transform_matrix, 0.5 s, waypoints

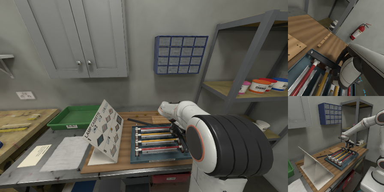R 532 -162 73, 1 1 -100, -1 -100 -1, 14, tips 24 41 155, 25 88 157, 9 64 91, -14 61 80, -31 58 73. Base. Head -5 28. Camera 32 149 680, 88 -7 -46, -8 -100 0
matrix: 1.000 -0.014 0.013 0.532 -0.014 -1.000 0.006 -0.162 0.013 -0.006 -1.000 0.073; gripper: 0.014; thumb: 0.024 0.041 0.155; index: 0.025 0.088 0.157; middle: 0.009 0.064 0.091; ring: -0.014 0.061 0.080; little: -0.031 0.058 0.073
base: 0.000 0.000 0.000
head: -0.082 0.482

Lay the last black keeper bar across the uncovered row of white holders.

matrix: 1.000 -0.013 0.010 0.538 -0.013 -1.000 -0.001 -0.156 0.010 0.000 -1.000 0.089; gripper: 0.024; thumb: 0.024 0.034 0.155; index: 0.024 0.098 0.157; middle: 0.009 0.062 0.105; ring: -0.014 0.057 0.091; little: -0.030 0.056 0.082
base: 0.000 0.000 0.001
